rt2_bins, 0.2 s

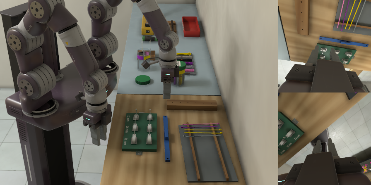R 306 -167 117, 0 0 -100, 0 -100 0, 24. L 362 205 137, 0 0 -100, 50 -87 0, 40. Base. Camera 1016 -1020 920, -47 73 -49, 84 54 0

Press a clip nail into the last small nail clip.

1 128 128 128 128 128 128 189 128 128 128 128 128 128 147 128 128 128
